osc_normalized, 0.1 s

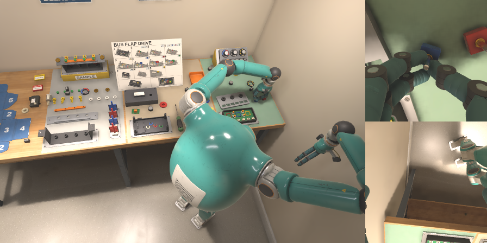R 290 -301 245, 0 0 -100, -93 36 0, 126, tips 0 -75 146, 12 74 147, -12 74 147. L 570 134 35, -4 7 -100, 67 -74 -8, 0, tips 0 8 145, 12 -7 147, -12 -3 145. Base. Camera -530 -185 1217, 43 35 -83, 72 -68 8

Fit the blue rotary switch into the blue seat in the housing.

[0.000, 0.000, 0.000, 0.000, 0.000, 0.000, -1.00, 0.000, 0.000, 0.000, 0.000, 0.000, 0.000, 0.000, 0.000, 0.000, 0.000, 0.000, 0.038, 0.000, 0.000, 0.000, 1.00, 0.000, 0.000, 0.000, 0.000, 0.000, 0.000, 0.000, 0.000, 0.000, 0.000, 0.000, 0.000]
